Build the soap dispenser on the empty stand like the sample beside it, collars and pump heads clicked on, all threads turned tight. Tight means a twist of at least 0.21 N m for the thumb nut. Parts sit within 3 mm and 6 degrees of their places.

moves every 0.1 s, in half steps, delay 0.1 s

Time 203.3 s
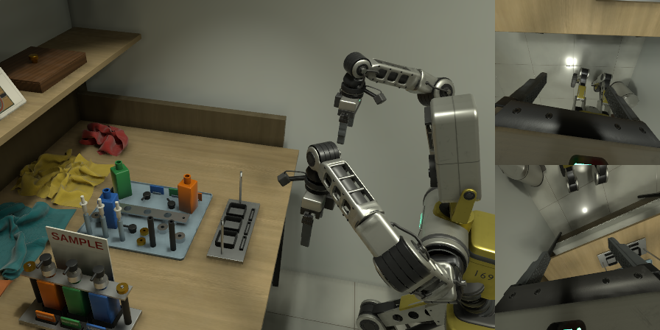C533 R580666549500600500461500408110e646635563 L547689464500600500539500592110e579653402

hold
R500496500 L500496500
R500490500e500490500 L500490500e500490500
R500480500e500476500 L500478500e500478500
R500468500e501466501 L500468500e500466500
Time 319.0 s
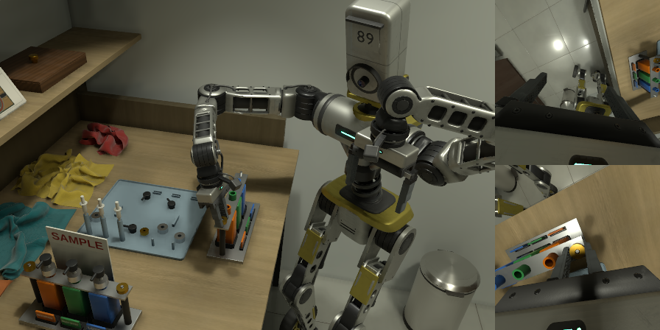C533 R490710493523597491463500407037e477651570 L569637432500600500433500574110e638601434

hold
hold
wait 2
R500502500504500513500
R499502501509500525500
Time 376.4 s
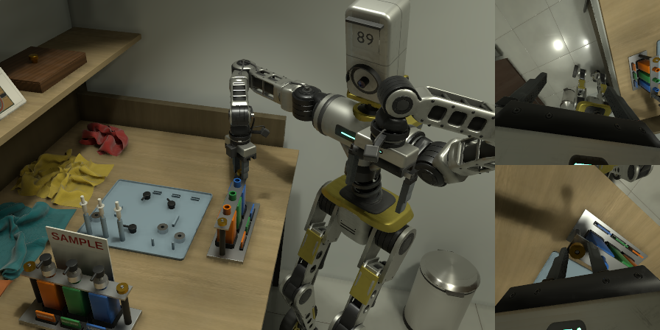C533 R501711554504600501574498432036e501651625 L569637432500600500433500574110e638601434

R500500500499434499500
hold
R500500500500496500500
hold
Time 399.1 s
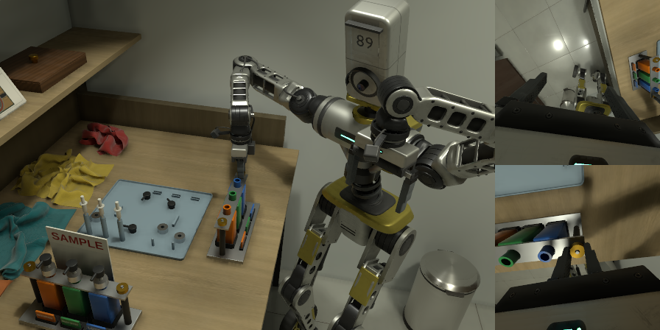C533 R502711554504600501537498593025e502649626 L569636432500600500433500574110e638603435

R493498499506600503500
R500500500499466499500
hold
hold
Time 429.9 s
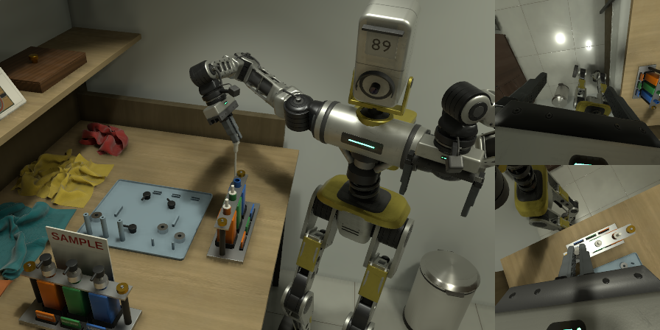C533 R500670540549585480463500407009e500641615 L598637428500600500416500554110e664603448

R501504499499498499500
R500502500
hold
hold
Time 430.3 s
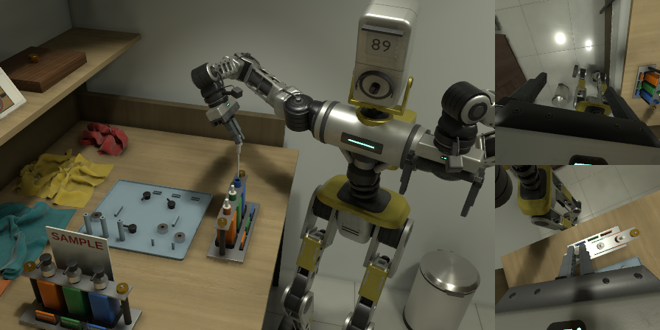C533 R500671540550585481464500407009e500641616 L598637428500600500416500554110e664603448

hold
R500512500
R500528500
R499556501501500501500
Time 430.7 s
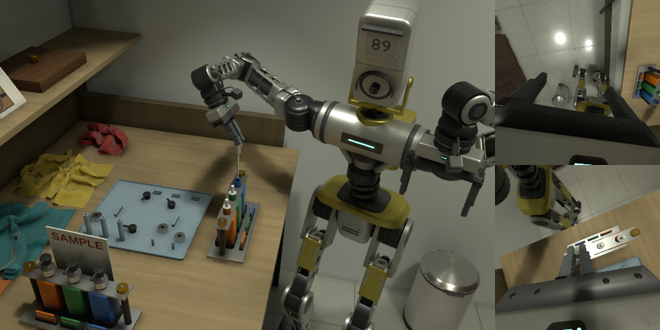C533 R500674540550585481464500407009e501641616 L598637428500600500416500554110e664603448

R499578501
R501584501
R501578501e503504503
R499562501
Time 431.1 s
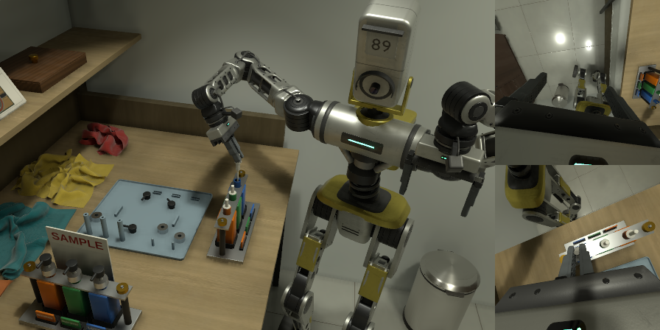C533 R500693540549585481464500407009e502641617 L598637428500600500416500554110e664603448

R497548500
R500546500
R500546500
R500534500
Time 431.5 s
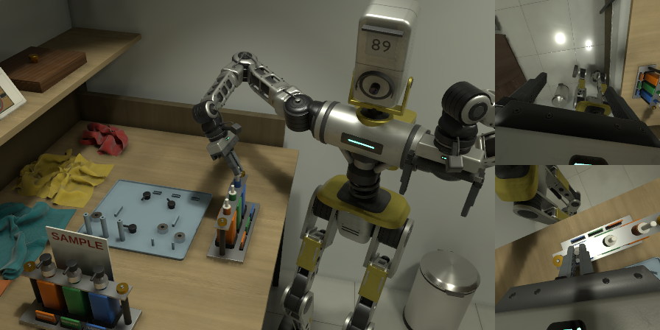C533 R500702540549585481464500407009e501641616 L598637428500600500416500554110e664603449

R500518500
R500508500
R500502500
hold
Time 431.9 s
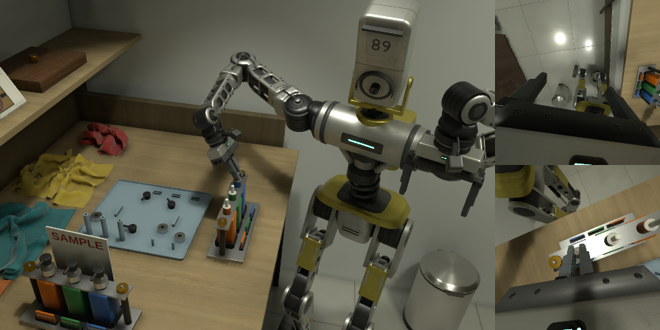C533 R500704540549585481464500407009e500641616 L598637428500600500416500554110e664603449

hold
R500500500500500500511
hold
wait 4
R500486500
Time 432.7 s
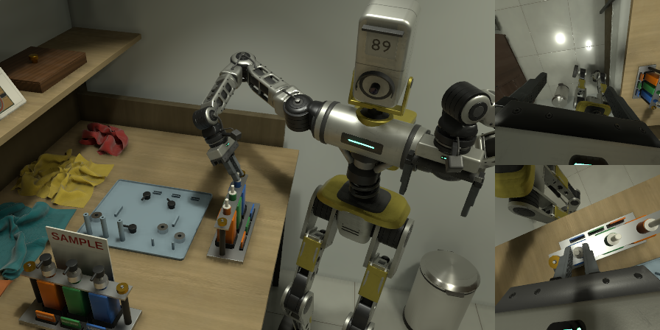C533 R500704540549585481464500407020e500641616 L598637428500600500416500554110e664603449

R500472500500502500500
R493456499500504500500
R484444496500510500503
R465450493500524500500
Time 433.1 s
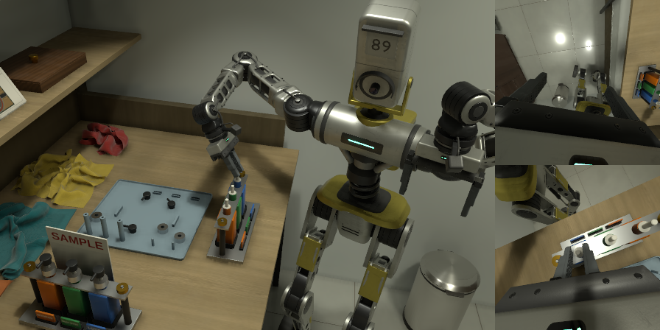C533 R499695540548585479460500408023e502640617 L598637428500600500416500554110e664603449

R442464491501538501503
R415494486501554501500
R395522484501568501505
R382540482503576503500e489502492
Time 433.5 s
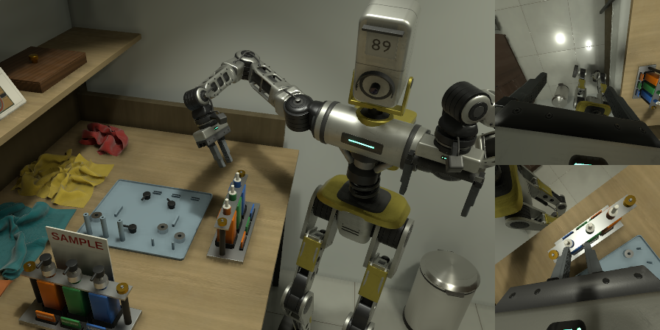C533 R484692538539586466433500426031e502639617 L598637428500600500416500554110e664603449

R375548484503580503504e482506487
R374552485503580503500e476502482
R374554488504580501504e469502475
R374552488504582501500e464508471
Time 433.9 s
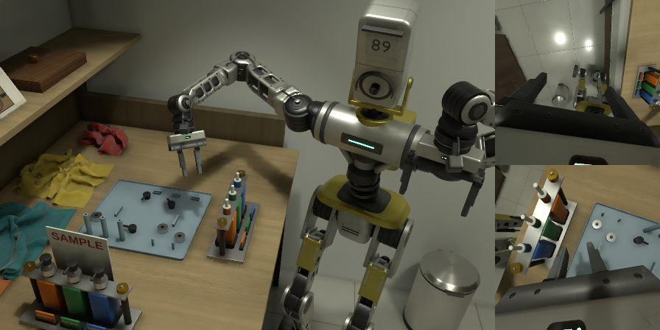C533 R454704534509587452401501484039e497640612 L598637428500600500416500554110e663603449

R373552490506582503504e459514465
R374552491504580501500e453522456
R375552492503580500500e452534452
R377552494503582500500
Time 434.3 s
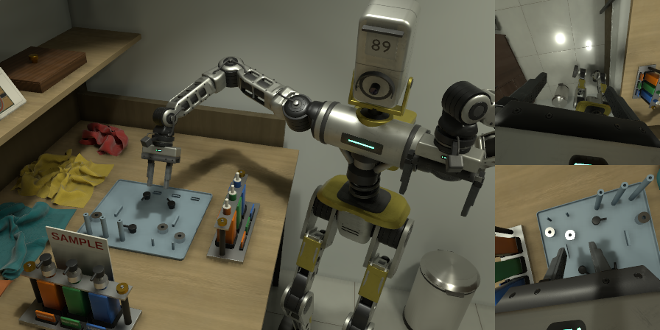C533 R430713532484589456407501536043e487646603 L598637428500600500416500554110e663603449

R377552494504582501500
R378554495504580499500
R381550495504578499503
R394548497503570500500
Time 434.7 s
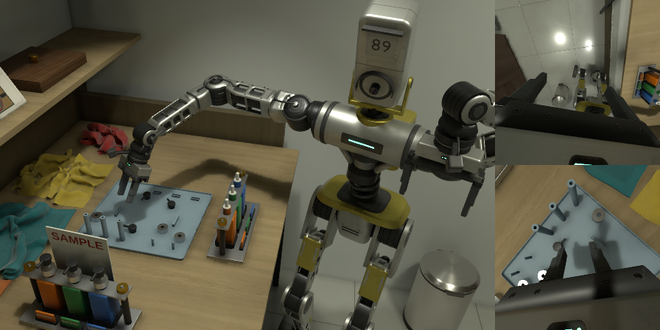C533 R403724531465590475444501583045e476660586 L598637428500600500416500554110e664603449

R414544496503560500500
R438536498503544500500
R460528497501528501500
R479520499501516501500
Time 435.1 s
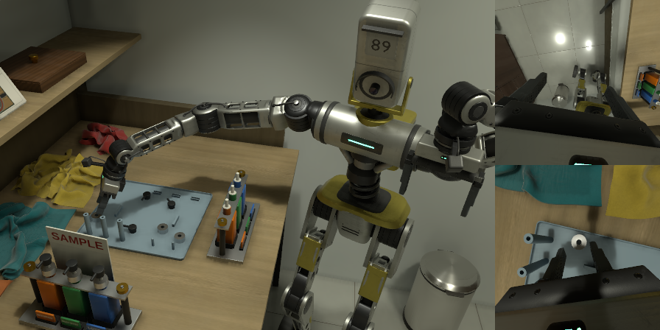C533 R386733531459591491481500598046e472670566 L598637428500600500416500554110e664603449

R491512497
R499506499
R500502500
hold
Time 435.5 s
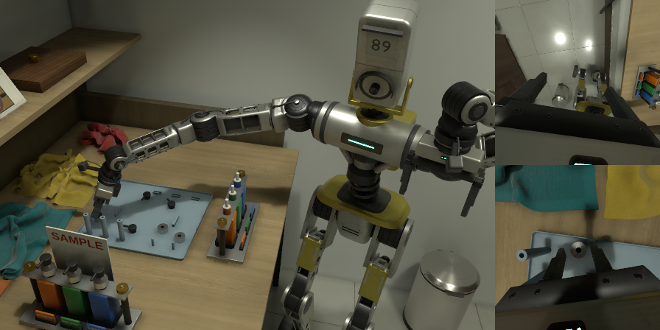C533 R384735531458591494485500599046e472671563 L598637428500600500416500554110e664603449

hold
hold
R500512500
R500526500
R500530500
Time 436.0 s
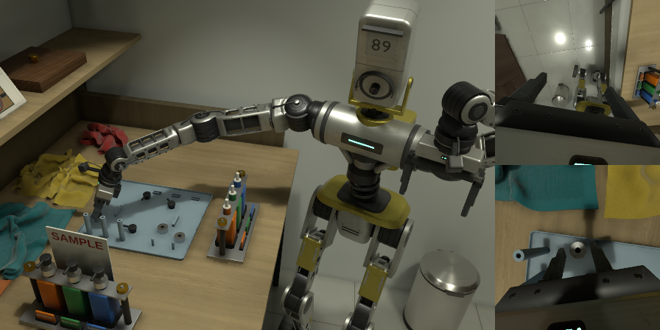C533 R384739531458591494485500599046e472672561 L598637428500600500416500554110e664603449

R500524500
R501514499
hold
hold
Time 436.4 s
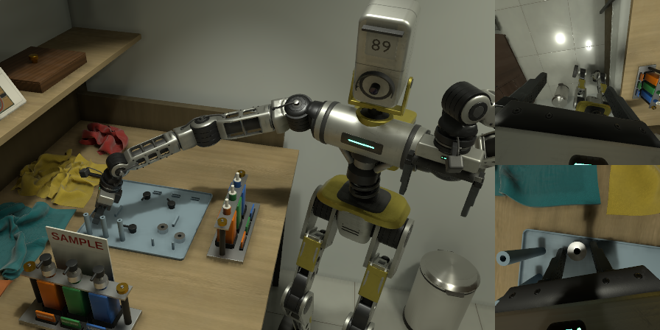C533 R385742531458591494485500599046e473674560 L598637428500600500416500554110e664603449

R500500500500500500479
hold
hold
hold
hold
R500500500500500500504
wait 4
R500488500500498500500
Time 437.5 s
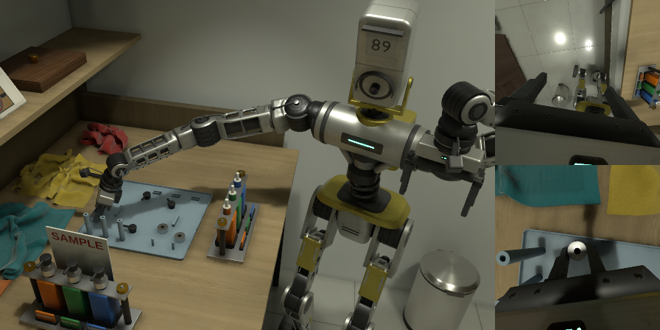C533 R385742531458591494485500599032e473674560 L598637428500600500416500554110e664603449

R504474499500496500500
R516460496499486499500
R534452491499474499500
R559444485500458500500
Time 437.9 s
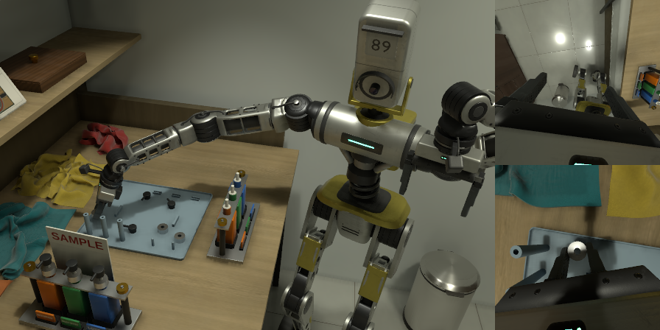C533 R387735530459591490477500597032e473669570 L598637428500600500416500554110e664603449

R582440480500442500500
R602444477499428499500
R614450472499418499500
R621454471499414499500
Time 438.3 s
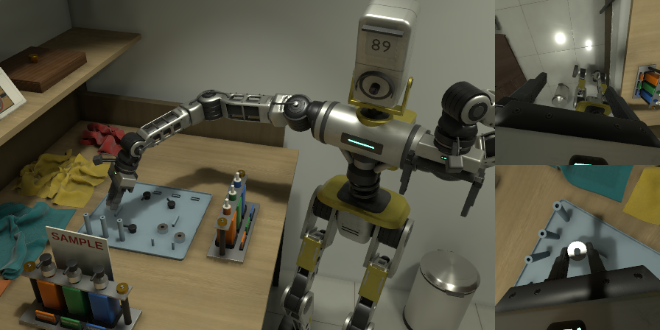C533 R409722525469590471430500572032e478658590 L598637428500600500416500554110e663603449

R623454472500414497500
R623454475500414497500
R623454475499412499500
R621452477499412499500e514488523
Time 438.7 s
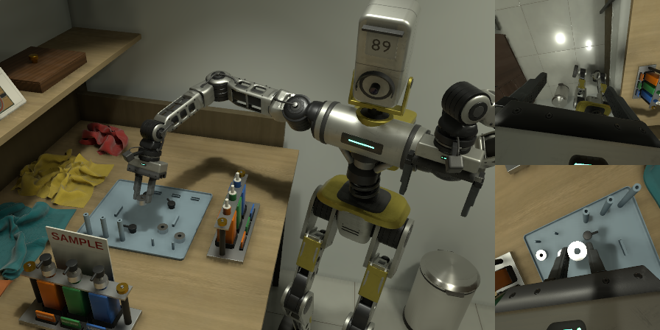C533 R433713520490591459403500523032e483648599 L598637428500600500416500554110e663603449

R623452478499414499500
R624454479499414499500
R623454481499412499500
R621452482499412499500
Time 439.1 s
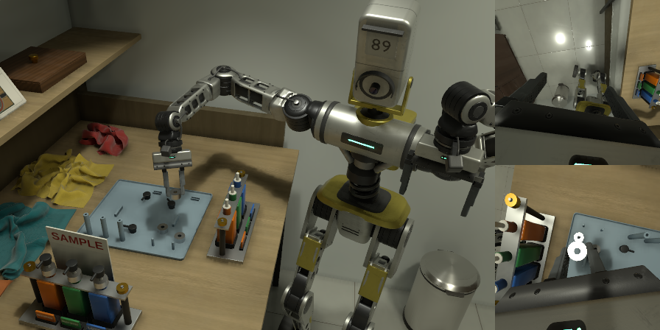C533 R460703516517591461408500460032e484648600 L598637428500600500416500554110e664603449

R617454484500416500500
R603462487500426500500
R585474488500438497500
R561486492500454497500
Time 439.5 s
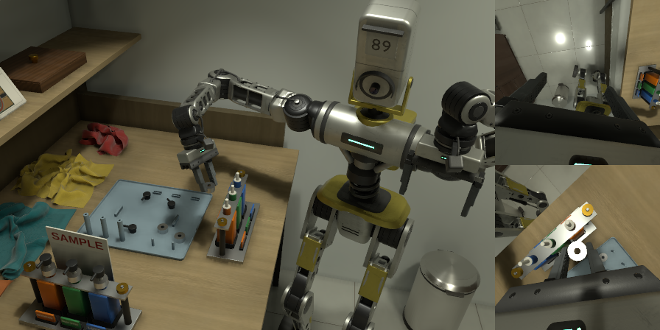C533 R486694513537591479451500413032e480652594 L598637428500600500416500554110e664603449

R540494494499470499500
R520500497500486500500
R507504499500494500500
hold
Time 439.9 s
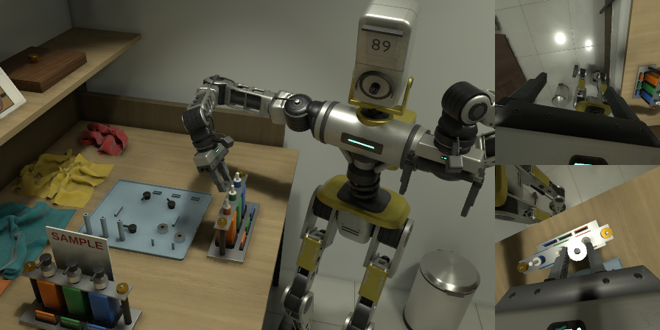C533 R491693512539591485464500407032e478654591 L598637428500600500416500554110e664603449

hold
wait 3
R500502497
R500504494
R503506491
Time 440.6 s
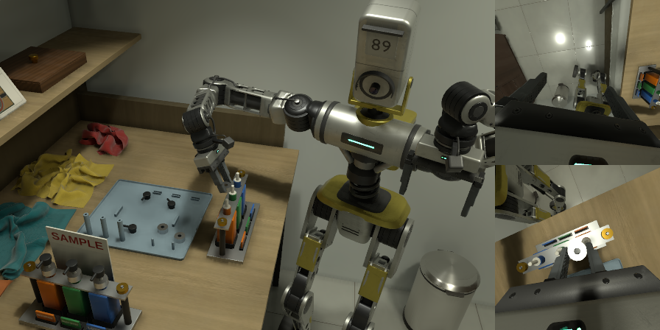C533 R491694512540591485464500407032e478654591 L598637428500600500416500554110e664603449

R503506491
R503506491
R501506490
R501506490
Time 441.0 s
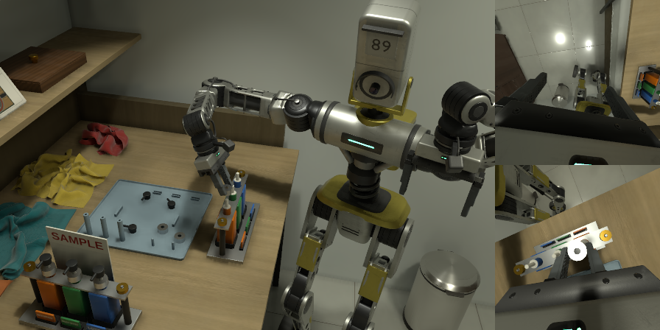C533 R492695510540590485464500407032e477655589 L598637428500600500416500554110e664603449

R501506490
R503506491
R503506491
R503508491
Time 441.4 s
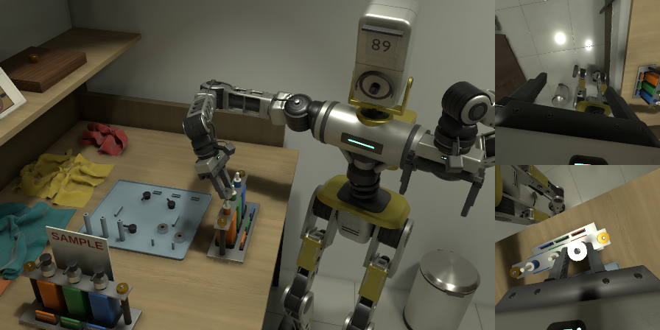C533 R492697508540590485464500407032e476656587 L598637428500600500416500554110e664603449

R503508491
R500508494
R499510499
R500512500
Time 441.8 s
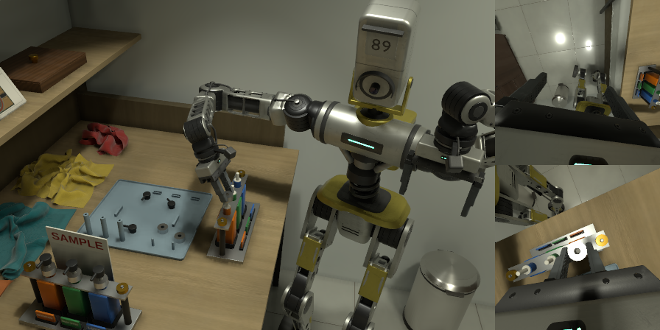C533 R492698506540591485464500407032e476657586 L598637428500600500416500554110e664603449

R501512501
R500510500
R500510500
R500512500
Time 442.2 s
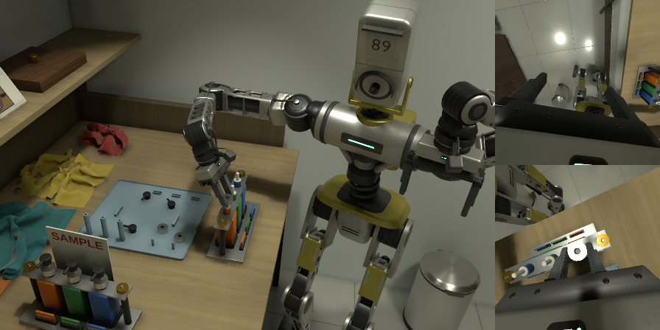C533 R493701506540590485464500407032e476657586 L598637428500600500416500554110e664603449

R500512500
R500510500
R499516501
R500500500
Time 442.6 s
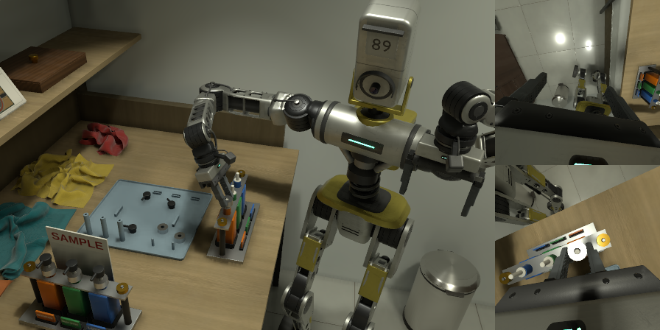C533 R493702507540591485464500407032e476657587 L598636428500600500416500554110e664603449

hold
hold
hold
hold
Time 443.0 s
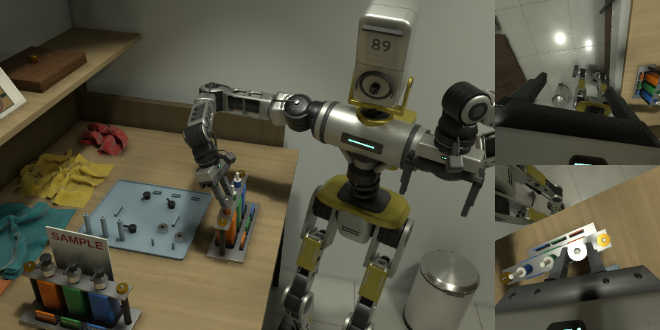C533 R493702506540590485464500407032e476657587 L598637428500600500416500554110e664603448

hold
R500500500
R500504500
R499504501501500501500
R496502501
hold
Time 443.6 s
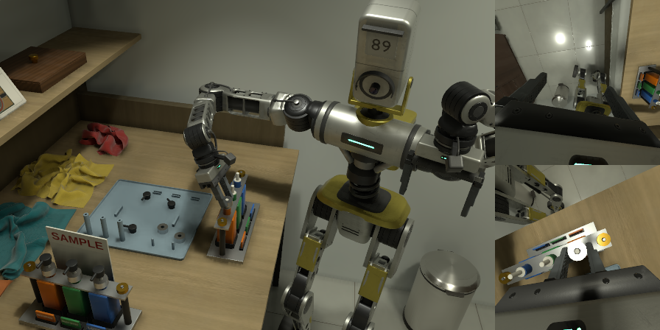C533 R492702507539591485464500407032e476658586 L598637428500600500416500554110e664603449

R499500496
R500500494
R504500496
hold
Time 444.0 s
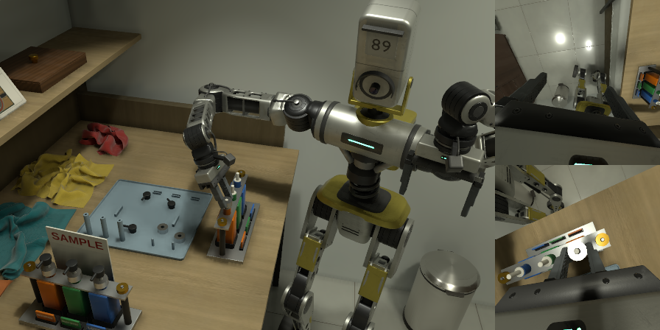C533 R492703506539591485464500407032e476658586 L598637428500600500416500554110e664603449

R506500503
R504500504
R503500506
R500500506
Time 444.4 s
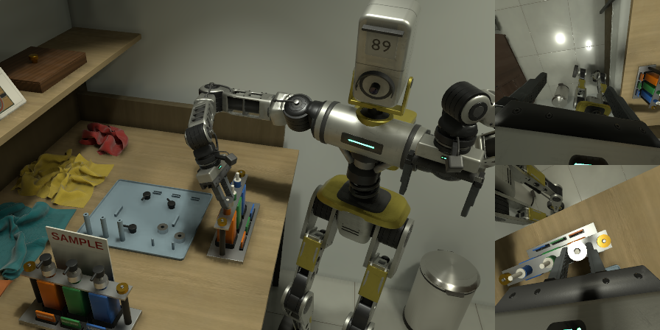C533 R493703506539591485464500407032e476658586 L598637428500600500416500554110e664603449

R496500504
R493500501
R493500499
R496500496
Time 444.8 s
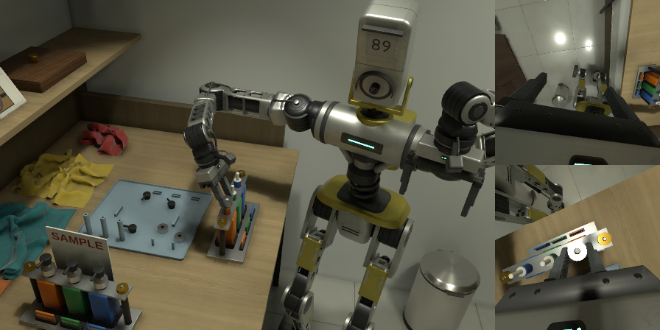C533 R492703507539591485464500407032e476657587 L598637428500600500416500554110e664603449

R499500493
R501500496
R504502501
R503504503
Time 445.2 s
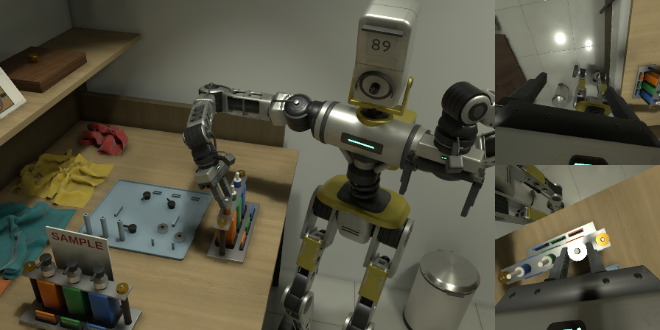C533 R492703506539591485464500407032e476658586 L598637428500600500416500554110e664603449

R501506501
R500506500
R500504500
hold
